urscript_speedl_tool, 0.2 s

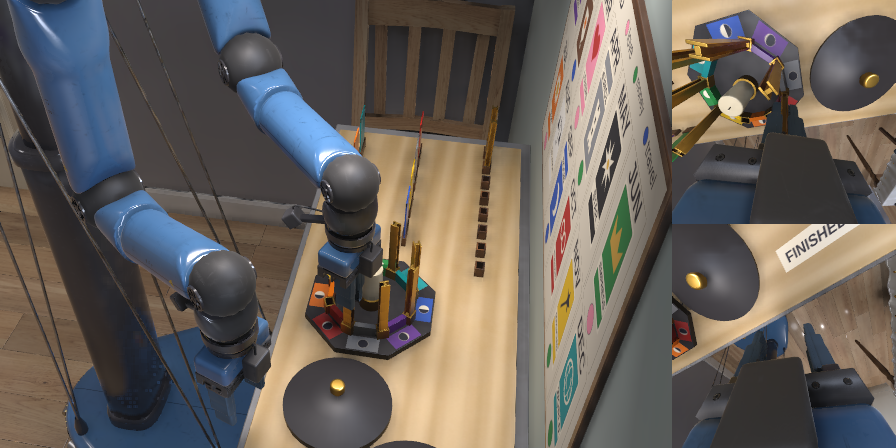R -130 874 586, 0 100 0, -50 0 -87, 54. L 17 881 768, 0 100 0, -55 0 -84, 10. Base. Camera 989, 0 69 72, 100 0 0

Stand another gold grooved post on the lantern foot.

speedl(in_tool([0.000, 0.000, 0.000, 0.00, 0.00, 0.00]), a=5) # right
rq_move(108) # right
speedl(in_tool([-0.002, 0.003, 0.026, 0.00, 0.00, 0.00]), a=5) # left
rq_move(254) # left
set_base([0.000, 0.000, 0.00])
